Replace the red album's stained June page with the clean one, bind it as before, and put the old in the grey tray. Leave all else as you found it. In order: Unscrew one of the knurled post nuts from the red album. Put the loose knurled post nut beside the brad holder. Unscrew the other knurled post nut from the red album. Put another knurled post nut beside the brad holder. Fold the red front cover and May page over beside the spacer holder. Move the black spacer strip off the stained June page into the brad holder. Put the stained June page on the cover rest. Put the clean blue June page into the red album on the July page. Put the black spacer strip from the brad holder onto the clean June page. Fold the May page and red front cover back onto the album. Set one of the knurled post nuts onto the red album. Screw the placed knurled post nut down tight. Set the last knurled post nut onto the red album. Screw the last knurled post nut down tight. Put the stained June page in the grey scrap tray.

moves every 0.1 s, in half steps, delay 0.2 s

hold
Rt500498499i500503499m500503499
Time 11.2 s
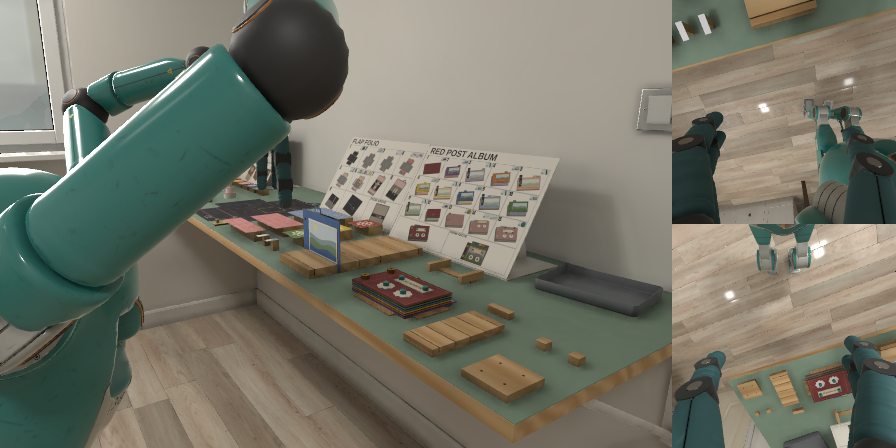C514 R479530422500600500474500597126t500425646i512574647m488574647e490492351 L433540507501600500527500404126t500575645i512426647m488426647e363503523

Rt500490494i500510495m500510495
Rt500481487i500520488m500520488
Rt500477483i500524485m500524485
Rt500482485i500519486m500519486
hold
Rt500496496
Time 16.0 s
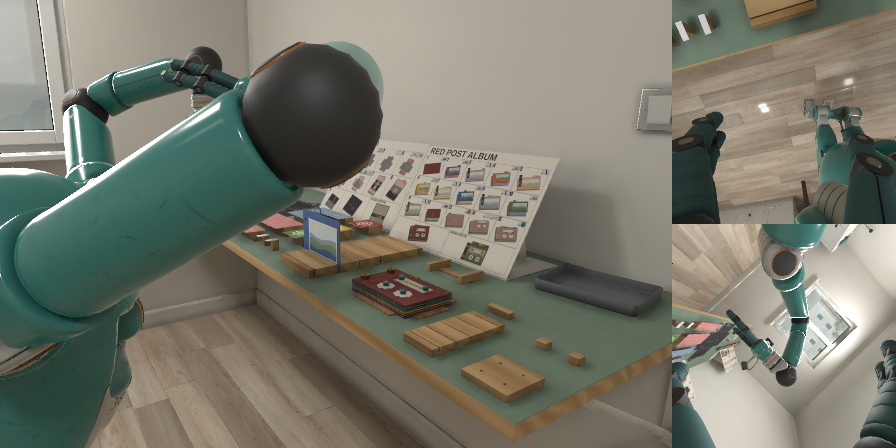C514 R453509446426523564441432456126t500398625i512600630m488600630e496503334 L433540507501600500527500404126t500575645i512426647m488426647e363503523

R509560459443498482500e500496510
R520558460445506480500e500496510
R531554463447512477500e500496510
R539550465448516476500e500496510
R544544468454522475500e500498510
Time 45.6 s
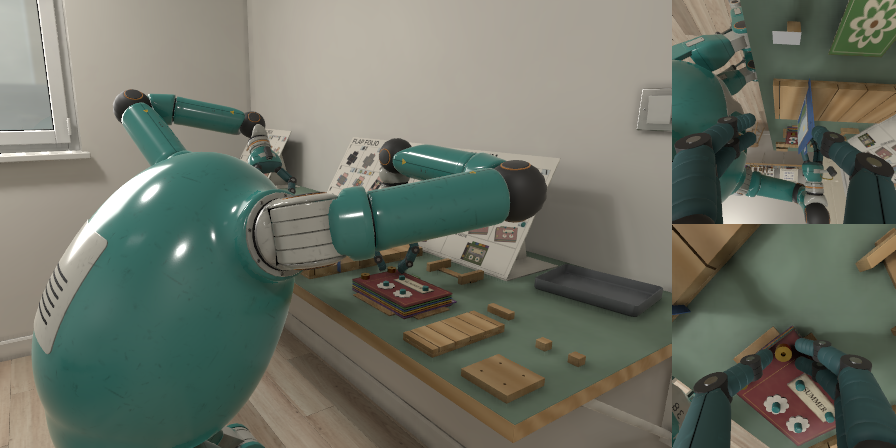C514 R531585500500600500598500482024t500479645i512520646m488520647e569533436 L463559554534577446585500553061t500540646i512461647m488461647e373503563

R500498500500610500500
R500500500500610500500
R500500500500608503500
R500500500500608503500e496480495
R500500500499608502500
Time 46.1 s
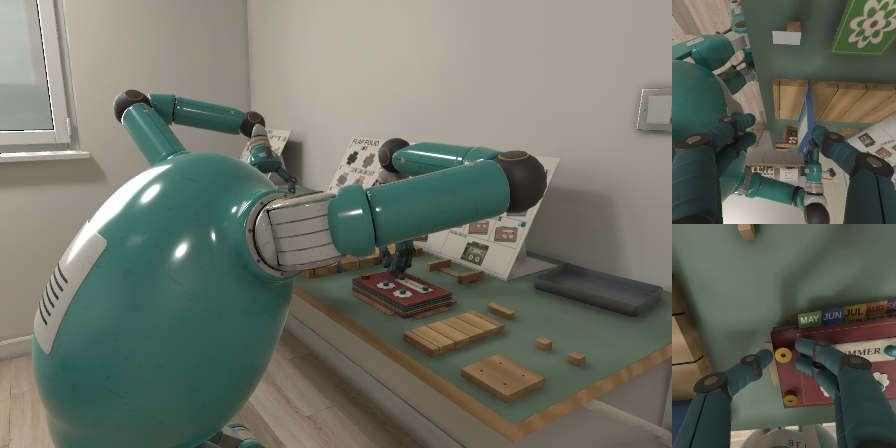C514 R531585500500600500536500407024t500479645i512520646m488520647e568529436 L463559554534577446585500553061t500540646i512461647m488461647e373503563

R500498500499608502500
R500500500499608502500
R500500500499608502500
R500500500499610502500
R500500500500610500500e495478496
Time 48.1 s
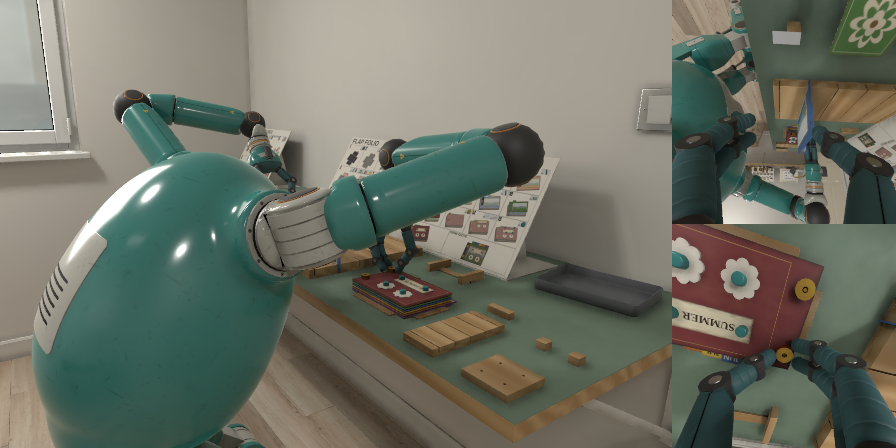C514 R531586500500600500422500563015t500483645i512516646m488515647e566519435 L463559554534577446585500553061t500540646i512461647m488461647e373503563

R500500500500494500500i500495500m500495500
R500500500500484500500t500503499i500499499m500498499
R500500500500450500500t500509497i500497498m500497498
R501502498501414498500t500512496i500493497m500493497e502508501
R500500500501396498500t500511496i500492497m500493497
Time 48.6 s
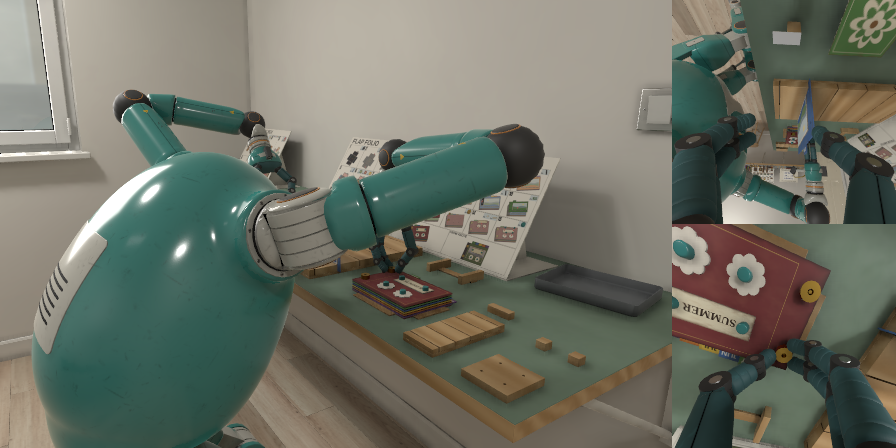C514 R531586500500600500415500553010t500484645i512512647m488511647e566519435 L463559554534577446585500553061t500540646i512461647m488461647e373503563

R500500500501392498500m500492497
R500500500501392498500
R500500500500392497500e502510504
R500500500500392497500
R501500498501392498500
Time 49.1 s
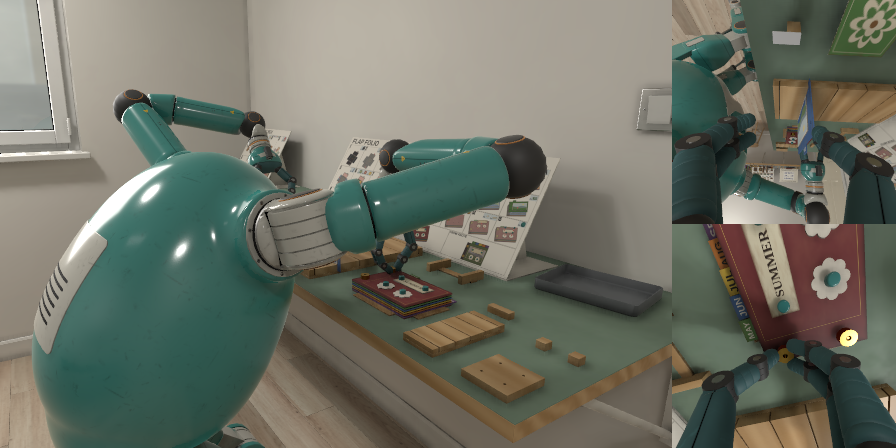C514 R531586500500600500409500459007t500486645i512511646m488510646e567523435 L463559554534577446585500553061t500540646i512461647m488461647e373503563

R501500498501392498500
R501500498500392497500e503508500
R501500498500392497500
R501500498500392497500
R501500498501392498500
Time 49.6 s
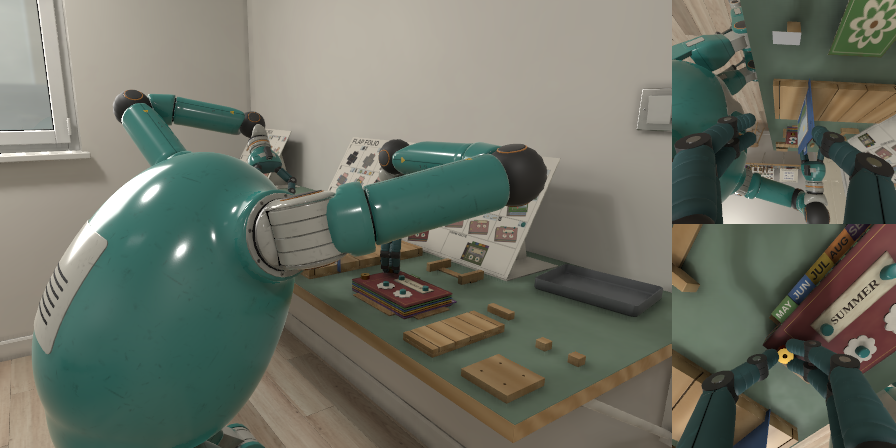C514 R530586501500600500488500401007t500486645i512510646m488510646e568527435 L463559554534577446585500553061t500540646i512461647m488461647e373503563

R502500497501392498500e502514501
R504502498500392497500
R503502500500392497500e503510500
R503500500500394500500
R503500500500392500500
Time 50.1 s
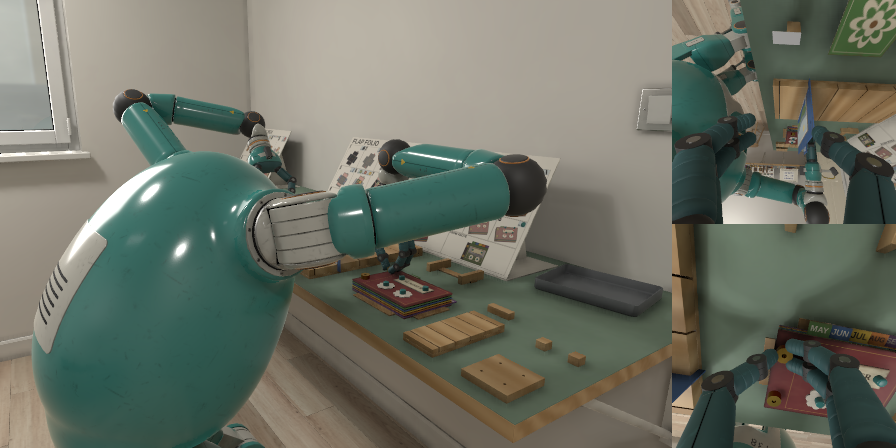C514 R530586500500600500578500438007t500485645i512510646m488509646e569531436 L463559554534577446585500553061t500540646i512461647m488461647e373503563

R503500500501392498500e502510501
R503500500501392498500
R503500500501392498500
R503502500501392498500e500510503
R503500500501394498500
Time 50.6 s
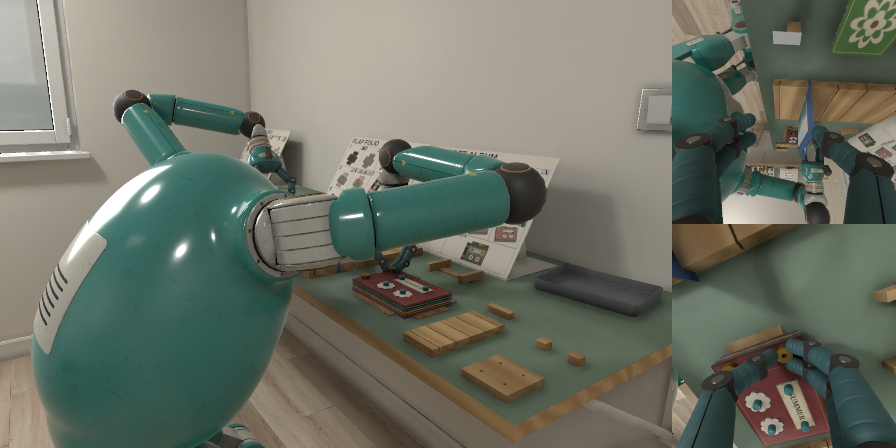C514 R530586500500600500594500534007t500485645i512510646m488509646e569534436 L463559554534577446585500553061t500540646i512461647m488461647e373503563

R503500500500394497500
R502502501500392497500e502508501
R502502501501392498500
R503502500501392498500
R501500498501398498500
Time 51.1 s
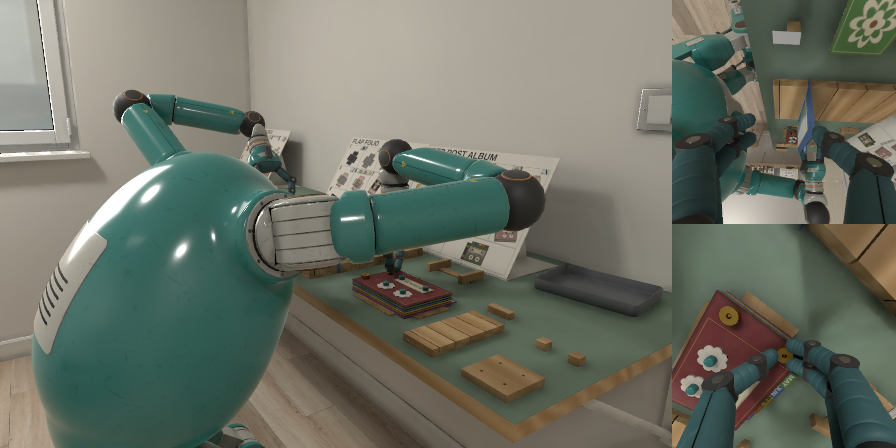C514 R531586500500600500520500598007t500485645i512510646m488509646e569537437 L463558554534577446585500553061t500540646i512461647m488461647e373503563

R500500500500438500500
R500502500500478500500
hold
hold
R500500500t500508497i500495498m500495498
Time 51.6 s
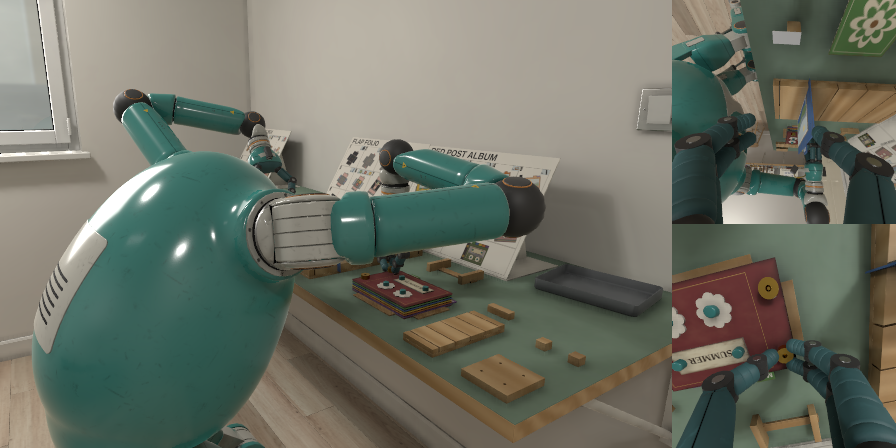C514 R531586500500600500462500593007t500486645i512511646m488510646e570540437 L463559554534577446585500553061t500540646i512461647m488461647e373503563

R500500500500502500500t500503499i500498499m500498499
R500498500500506500500t500499500i500501500m500501500
R500496500500516500500t500498500i500502500m500502500
R502496501500552500500t500497500i500503500m500503500e500484497
R500498500499588502500t500496500i500504500m500504500
R500498500499604502500t500495500i500507500m500507500
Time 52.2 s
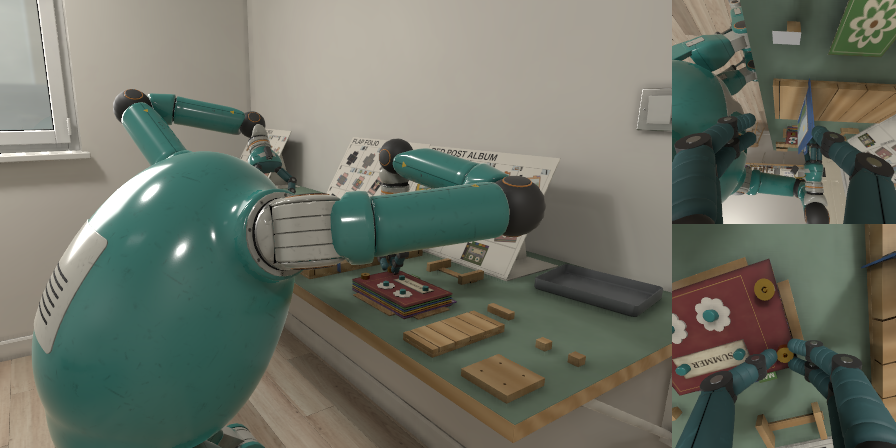C514 R531585500500600500473500596011t500484645i512513646m488512647e569539437 L463559554534577446585500553061t500540646i512461647m488461647e373503563

R502500501499608502500i500506500
R500500500499610502500t500499500
R500500500500610500500e500482493
R500500500502610501500m500501500
R500500500500610503500
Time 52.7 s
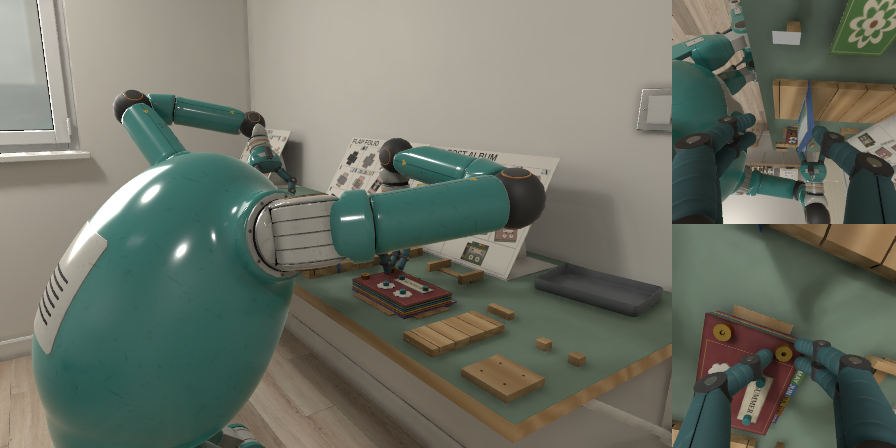C514 R531585500500600500566500575023t500479645i512520646m488519647e569536437 L463559554534577446585500553061t500540646i512461647m488461647e373503563

R500500500499608502500
R500500500499608502500
R499500502499608502500e498482496
R500500500500610500500
R500500500500610500500
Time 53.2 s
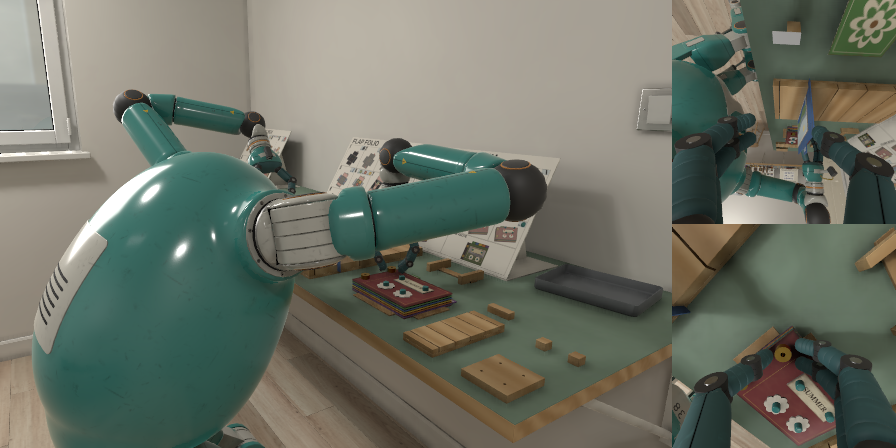C514 R531585500500600500598500482023t500479645i512520646m488520647e569533436 L463559554534577446585500553061t500540646i512461647m488461647e373503563

R500500500499608502500
R500500500500610503500
R500500500502610501500e496480495
R500500500499608502500
R500498500499608502500
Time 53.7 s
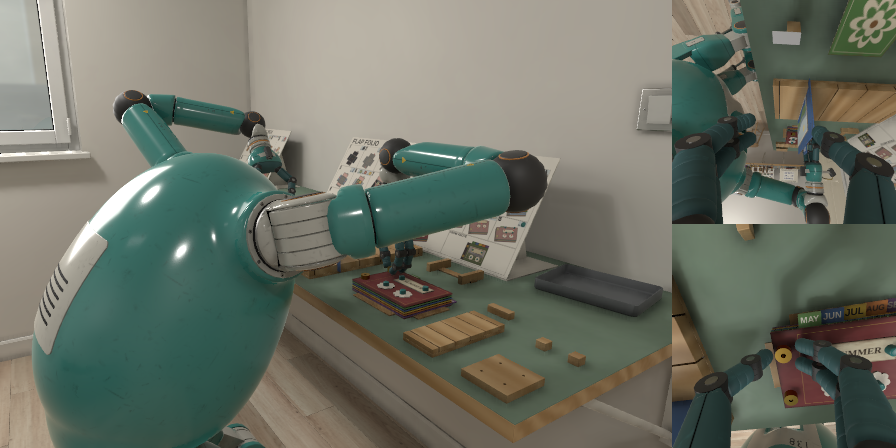C514 R531585500500600500534500406023t500479645i512520646m488520647e568529435 L463559554534577446585500553061t500540646i512461647m488461647e373504563

R500500500499610502500
R500500500499610502500
R500500500499608502500e496482499
R500500500499608502500
R500500500500610500500
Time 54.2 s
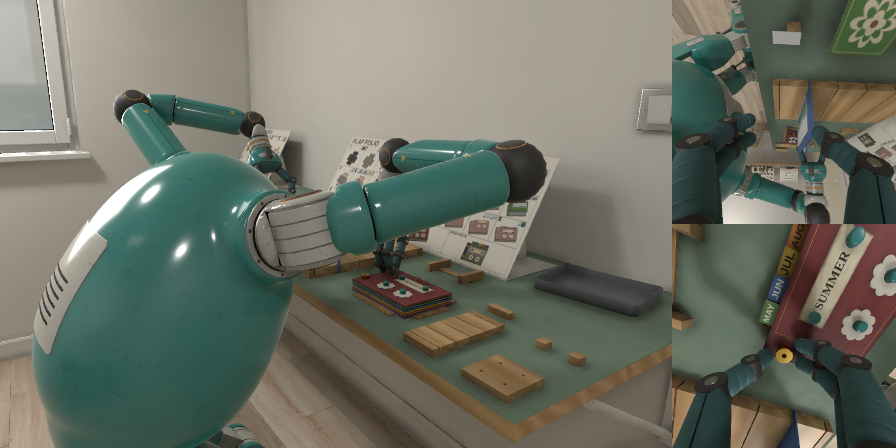C514 R531585500500600500437500422023t500479645i512520646m488520647e568525435 L463559554534577446585500553061t500540646i512461647m488461647e373503563

R500500500500602500500
R500500500502564501500
hold
R500500500
hold
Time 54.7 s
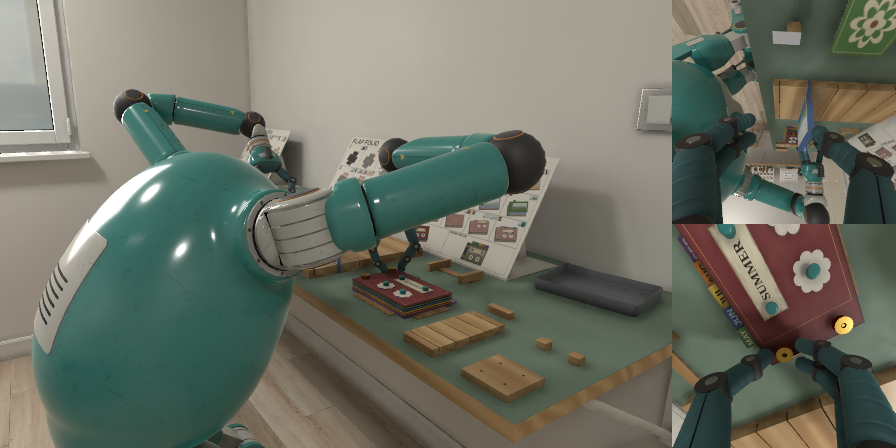C514 R531585500500600500400500491023t500479645i512520646m488520647e567522435 L463559554534577446585500553061t500540646i512461647m488461647e373503563

Rt500504500i500496500m500496500
R500502500500498500500t500505500m500495500
R500504500500496500500i500496500m500495500
R500504500500496500500t500505500i500496500m500495500
R500502500500496500500t500499500i500496500m500495500
R498502499500494500500t500499500i500496500m500495500
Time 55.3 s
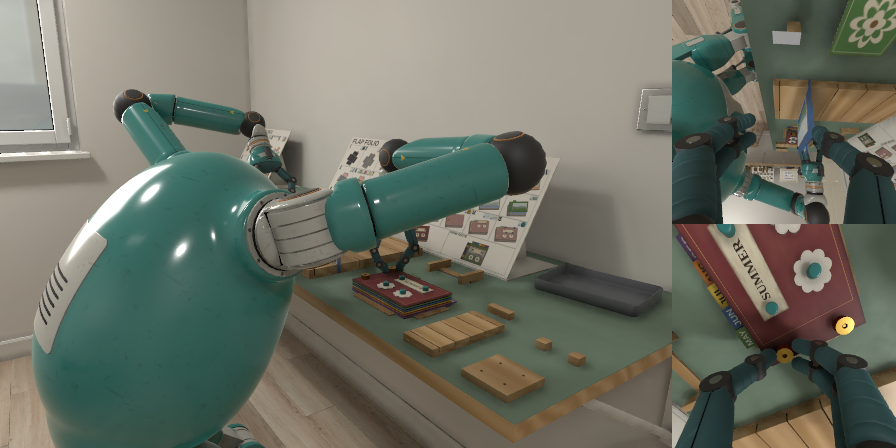C514 R531586500500600501401500489015t500483645i512516646m488515647e567522435 L463559554534577446585500553061t500540646i512461647m488461647e373503563

R498502499500494500500i500496500m500499500
R500500500500494500500i500496500
R500500500498486499500i500495500
R500500500498450499500t500501500i500499500m500498500e500502503
R502500501500412500500t500506498i500498499m500495498
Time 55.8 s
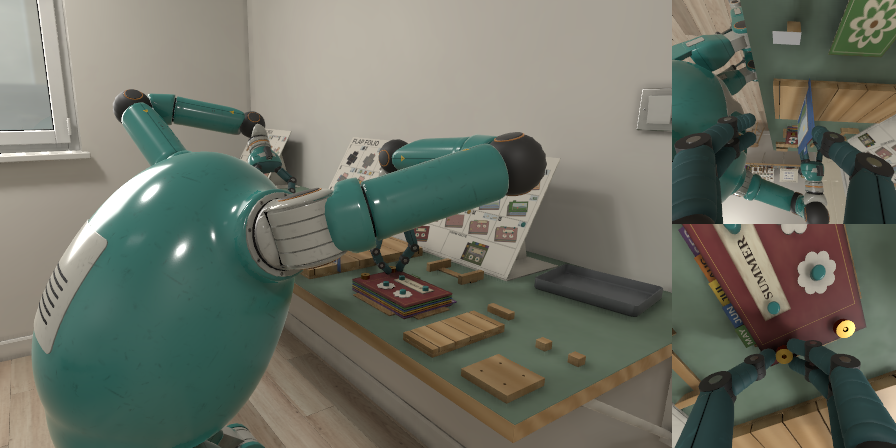C514 R531586500500600500401500483012t500483646i512511647m488512647e567522435 L463559554534577446585500553061t500540646i512461647m488461647e373503563

R502500501501396498500t500510496i500495497m500492497
R500502500501392498500t500511496i500492497m500492497e503510500
R500500500501390498500i500492497m500492497
R500500500501390498500
R500500500501392498500
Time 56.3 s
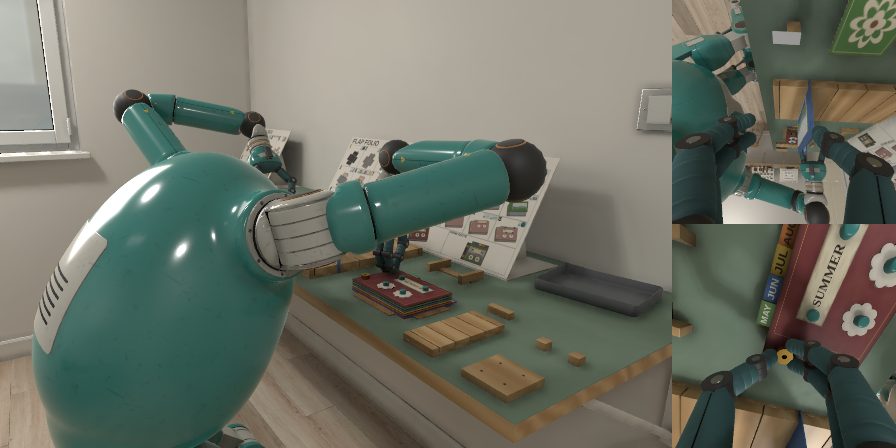C514 R531586500500600500448500414008t500485645i512510646m488510646e568525435 L463559554534577446585500553061t500540646i512461647m488461647e373503563

R501500498500392497500e503508500
R501500498500392497500
R501500498501392498500
R501500498500392500500
R501500498500392497500e502508501
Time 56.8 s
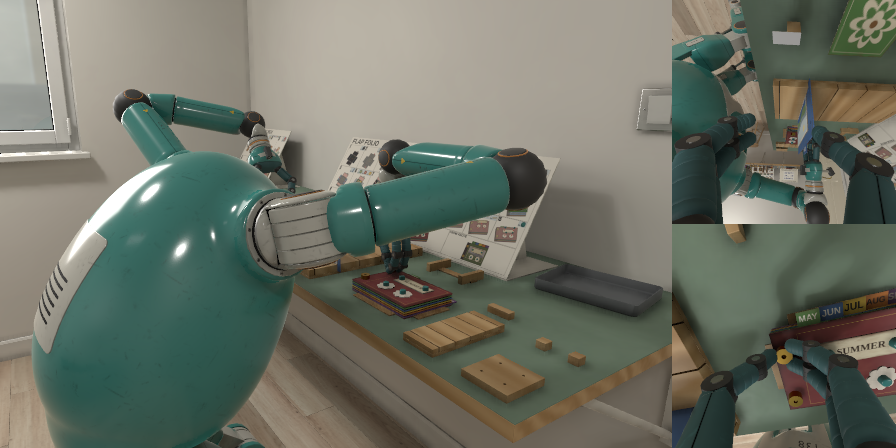C514 R531586500500600500546500411007t500485645i512509646m488510646e568528436 L463559554534577446585500553061t500540646i512461647m488461647e373503563

R500500500500392497500
R501500498501390498500
R501500498501390498500
R501500498501392498500e500512503
R501500498498392499500
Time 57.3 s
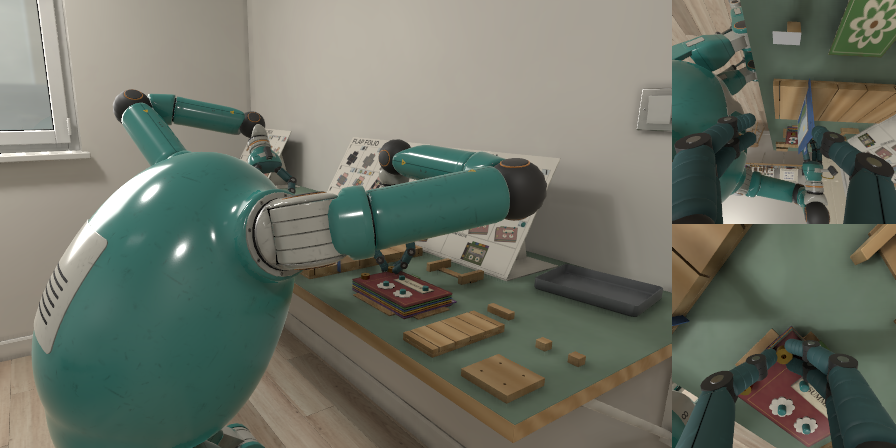C514 R531586500500600500600500494007t500484645i512509646m488509646e569532436 L463559554534577446585500553061t500540646i512461647m488461647e373503563

R501500498498392499500e502508501
R501502498501392498500
R501500498501392498500
R501500498501392498500e500512503
R503502500501392498500
